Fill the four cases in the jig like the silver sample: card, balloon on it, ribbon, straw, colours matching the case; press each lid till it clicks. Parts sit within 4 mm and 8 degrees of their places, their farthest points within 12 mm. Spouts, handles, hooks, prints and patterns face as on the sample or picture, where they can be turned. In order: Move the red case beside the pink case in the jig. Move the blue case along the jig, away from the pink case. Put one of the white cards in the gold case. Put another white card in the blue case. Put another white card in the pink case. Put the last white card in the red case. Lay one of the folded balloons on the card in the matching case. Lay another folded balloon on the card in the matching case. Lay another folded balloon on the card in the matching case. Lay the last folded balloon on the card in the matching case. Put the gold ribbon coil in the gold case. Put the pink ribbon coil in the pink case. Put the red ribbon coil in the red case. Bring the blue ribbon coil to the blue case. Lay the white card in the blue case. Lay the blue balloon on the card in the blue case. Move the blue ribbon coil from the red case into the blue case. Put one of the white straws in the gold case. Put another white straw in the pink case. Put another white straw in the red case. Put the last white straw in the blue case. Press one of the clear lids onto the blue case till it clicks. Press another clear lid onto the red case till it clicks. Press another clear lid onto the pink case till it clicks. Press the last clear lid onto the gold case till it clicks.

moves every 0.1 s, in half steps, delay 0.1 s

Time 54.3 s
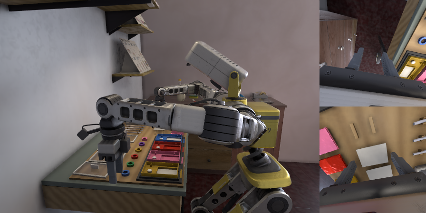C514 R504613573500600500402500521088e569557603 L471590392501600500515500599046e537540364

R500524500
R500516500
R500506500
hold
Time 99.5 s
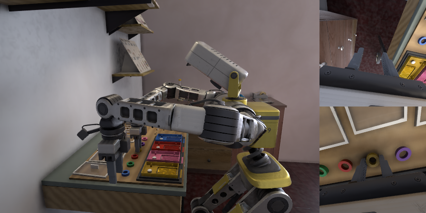C514 R475617496500600500515500599032e518550553 L471590392501600500515500599046e537540364

R512442464
R519444438
R523456418
R528474409
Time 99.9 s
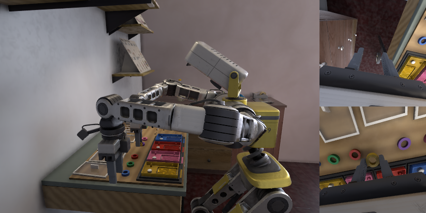C514 R478606487500600500515500599032e517545545 L471590392501600500515500599046e537540364

R530484404
R529492402
R529498402
R530504404
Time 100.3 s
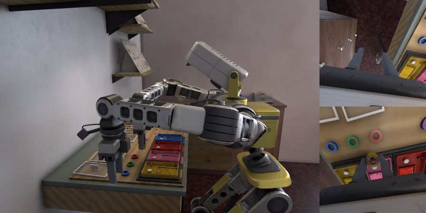C514 R484603466500600500515500599032e516544529 L471590392501600500515500599046e537540364

R530510404
R528516409
R524524420
R517528443
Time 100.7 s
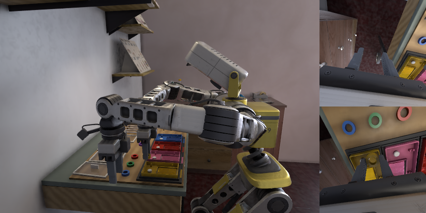C514 R491605447501600501515499599032e517547511 L471590392501600500515500599046e537540364

R509530472
R501524493
R500512500
hold
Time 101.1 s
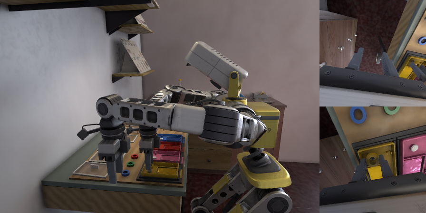C514 R492611441500600500515500599032e518549508 L471590392501600500515500599046e537540364

R500500500
hold
R500506500
R500514500
R500520500500498500500
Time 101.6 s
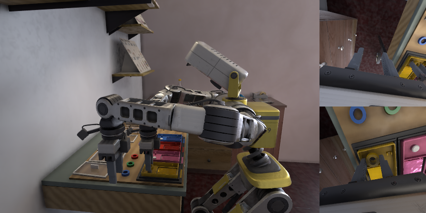C514 R492611441500600500515500599032e518550508 L471590392501600500515500599046e537540364

R499520498
R500514500500500500504
hold
R500496500500500500500
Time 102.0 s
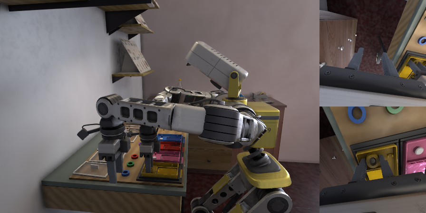C514 R492615441500600500515500599036e517552508 L471590392501600500515500599046e537540364

R499472503
R497456526500500500510
R491454560e493460561
R487462590
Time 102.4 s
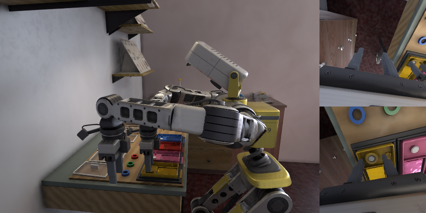C514 R492609445500600500515500599046e517546514 L471590391501600500515500599046e537540364

R487474603500500500500
R487484608
R485488609
R485490609
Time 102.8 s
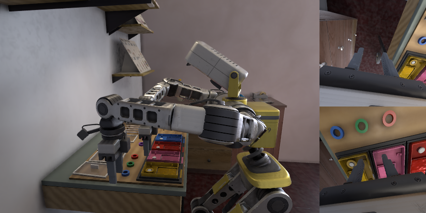C514 R489603467500600500515500599046e516542536 L471590392501600500515500599046e537540364

R487494608
R488498610
R486500611
R485500609
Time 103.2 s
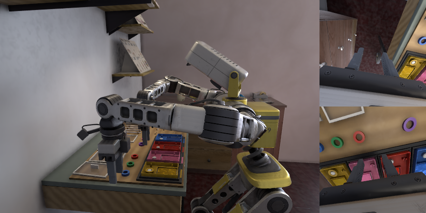C514 R486602490500600500515500599046e520542556 L471590392501600500515500599046e537540364

R485502609
R485506609
R487508608
R487512603
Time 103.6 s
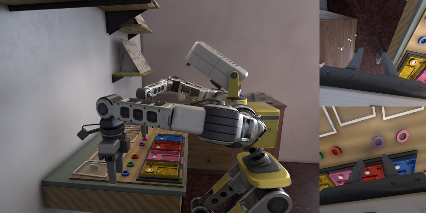C514 R483603513500600500515500599046e528545572 L471590392501600500515500599046e537540364

R488518596e535512550
R490524573e529510537
R495528540
R498524514
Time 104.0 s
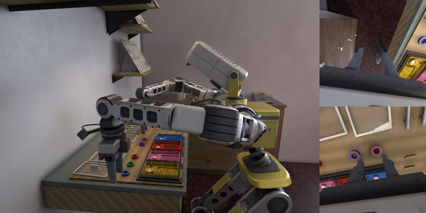C514 R481607531500600500515500599046e534547580 L471590392501600500515500599046e537540364

R499512503
hold
hold
hold
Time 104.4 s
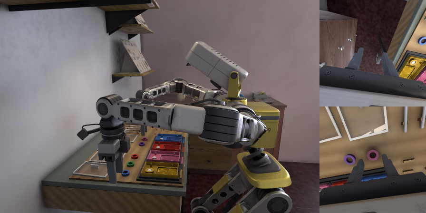C514 R481610532500600500515500599046e534548580 L471590392501600500515500599046e537540364

R502514499
R502528499
R502536499
R500532500
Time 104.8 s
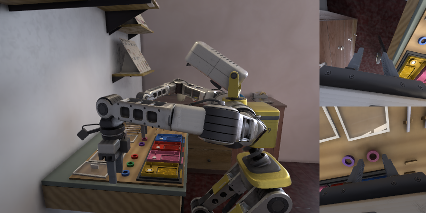C514 R481614532500600500515500599046e533550580 L471590392501600500515500599046e537540364

R500524500
R500516500
R500508500
hold
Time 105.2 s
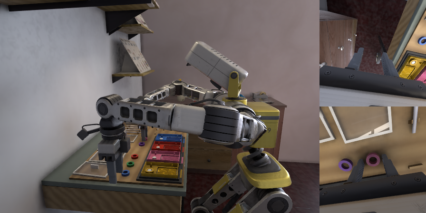C514 R481618532500600500515500599046e533552580 L471590392501600500515500599046e537540364

hold
R500500500500500500486
hold
hold
hold
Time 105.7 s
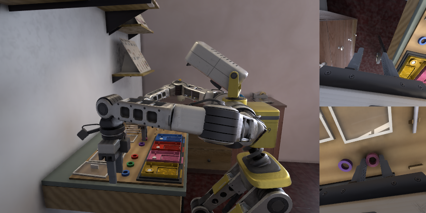C514 R481618532500600500515500599032e533552580 L471590392501600500515500599046e537540364

R500496500
R500480500
R501460493
R506444466
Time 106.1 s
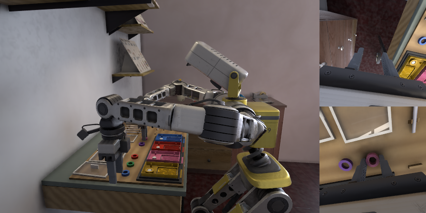C514 R481615531500600500515500599032e533550580 L471590392501600500515500599046e537540364

R516442435
R521452413
R526468401e471470447
R526482395
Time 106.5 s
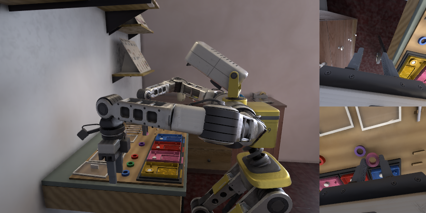C514 R484605517500600500515500599032e528544572 L471590392501600500515500599046e537540364

R526490392
R526496392
R527500394
R526506392
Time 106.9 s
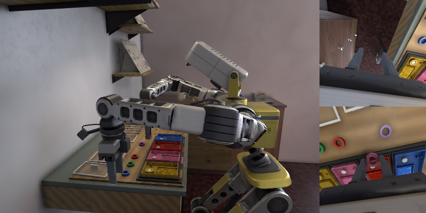C514 R490603494500600500515500599032e521541556 L471590392501600500515500599046e537540364

R526510395
R523518403
R521526417
R515532447
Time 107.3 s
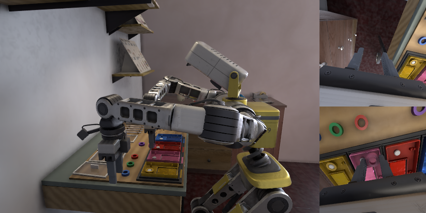C514 R495605473500600500515499599032e516543539 L471590392501600500515500599046e537540364

R507532477
R499520494
hold
R500500500
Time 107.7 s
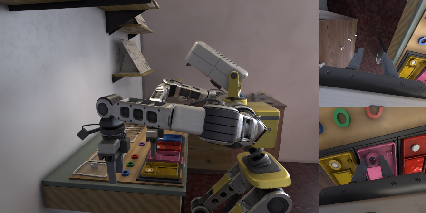C514 R496611468500600500515500599032e515545536 L471590392501600500515500599046e537540364

hold
hold
R500508500
R500518500498502501500
R500522500
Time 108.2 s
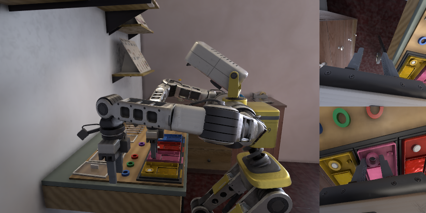C514 R497613468500600500515500599032e515546537 L471590392501600500515500599046e537540364

R500516500501500502504
R500510500
R500500500500500500500
R500484500
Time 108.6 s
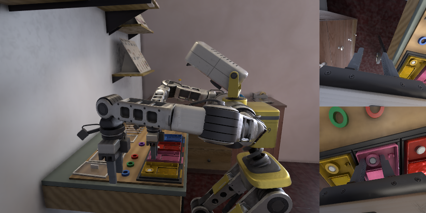C514 R496615468499600500515500599036e515547536 L471590392501600500515500599046e537540364

R496464502
R476448511
R450444521500500500510
R427462532
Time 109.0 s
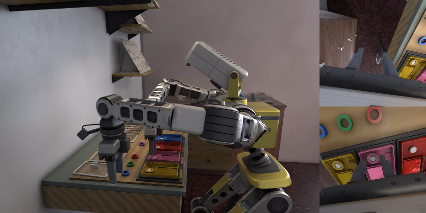C514 R491605470499600500515500599036e516543538 L471590392501600500515500599046e537540364

R414484538
R419508538
R433524532
R459530517
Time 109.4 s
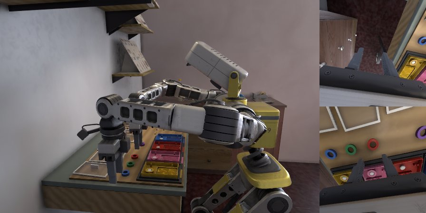C514 R475605478500600500515500599046e515546538 L471590392501600500515500599046e537540364

R483530506
R496518502
R500508500
hold
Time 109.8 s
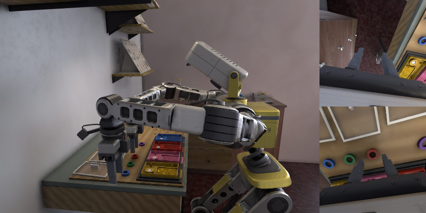C514 R473609478500600500515500599046e515549537 L471590392501600500515500599046e537540364

R500500500
R500502500
R500512500
R499526498502500499500
R499534498
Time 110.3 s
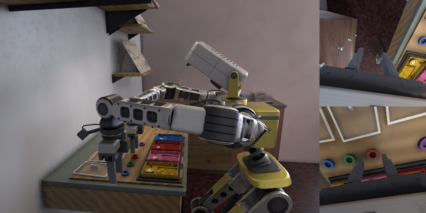C514 R473611478500600500515500599046e514550537 L471590392501600500515500599046e537540364

R500532500
R500526500
R500516500
R500508500
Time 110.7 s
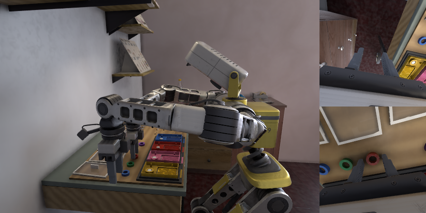C514 R473617478500600501515499599046e514553536 L471590392501600500515500599046e537540364

hold
hold
R500500500500500500486
hold
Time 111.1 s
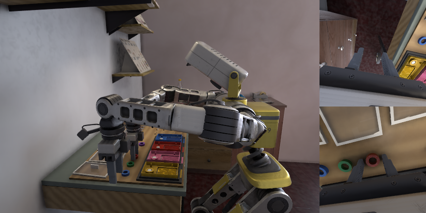C514 R473618478500600501515499599046e514553537 L471590392501600500515500599046e537540364

hold
hold
R500496500
R500482500
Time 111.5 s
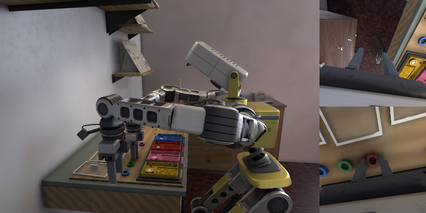C514 R473618478500600501515499599032e514553537 L471590392501600500515500599046e537540364

R503466501
R515446508e510460515
R532434520e514454535
R554444534e519460559
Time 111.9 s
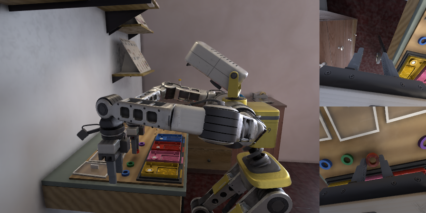C514 R476607480500600500515500599032e516546540 L471590392501600500515500599046e537540364

R572464545e523468573
R581484550e528474578
R583502549
R574520545
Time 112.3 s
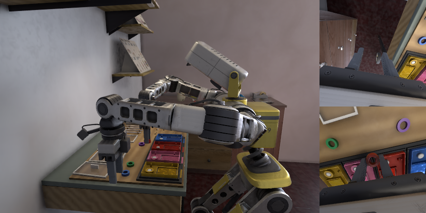C514 R492603490499600500515500599032e521541556 L471590392501600500515500599046e537540364

R556532535
R534536520
R514532507
R504520503
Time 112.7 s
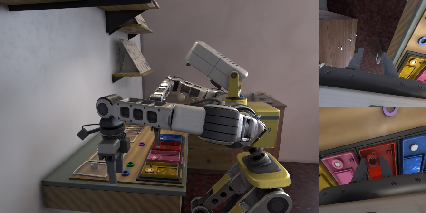C514 R500610495500600501515500599032e523543562 L471590392501600500515500599046e537540364

hold
hold
hold
R499510498
R499520498
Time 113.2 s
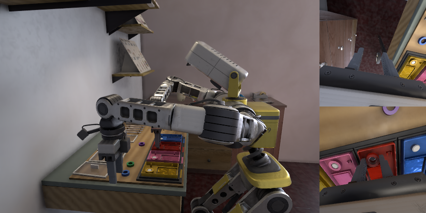C514 R500611495500600500515500599032e523544562 L471590392501600500515500599046e537540364

R497522499497500499500
R498516501497500499504
R500508500500500500500
R500500500 L499500503
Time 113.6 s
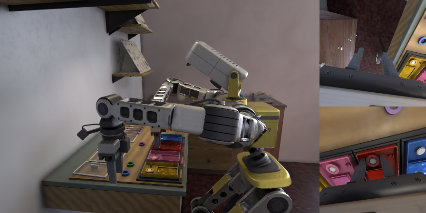C514 R500615495500600500515500599036e522546562 L471590392501600500515500599046e537540364

R501482502 L499504516
R500462509500500500481 L497508537
R498450538 L498514561
R498446570 L496518580
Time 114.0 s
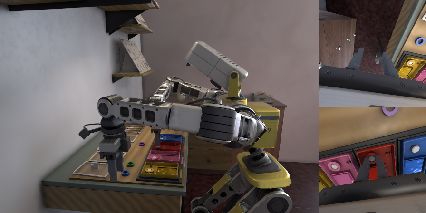C514 R500608498500600500515500599017e525543565 L470592399501600500515500599046e534539366

R497454592 L494522591
R497462601 L494524596e463488544
R497468605e563498572 L494526596e461488549
R498472607 L494526596e460492552
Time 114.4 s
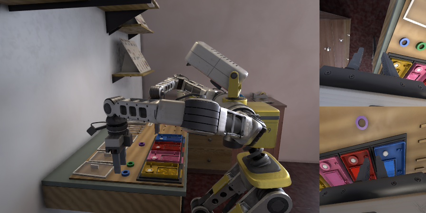C514 R499599519500600500515500599017e537542581 L469597419501600500515500599046e526537375

R498476607 L492530595
R498478607 L493534592
R496478608 L496538581
R496480608 L498538565
